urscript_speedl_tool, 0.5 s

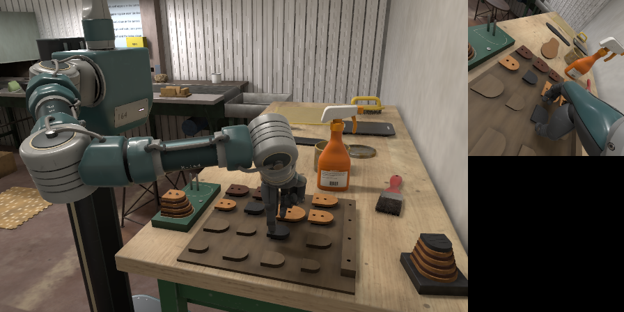R 73 367 614, 0 100 -1, 32 1 95, 47, tips 15 15 124, 24 78 125, 7 78 125, -10 40 66, -21 39 60. Camera 1314, -1 35 94, 100 3 0

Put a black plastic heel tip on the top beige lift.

speedl(in_tool([0.002, -0.001, 0.035, 0.00, 0.00, 0.00]), a=5)
rq_move(166)
set_thumb([0.000, 0.012, 0.000])
set_index([0.000, -0.014, 0.000])
set_middle([0.000, -0.014, 0.000])
set_ring([0.000, 0.000, 0.000])
set_little([0.000, 0.000, 0.000])
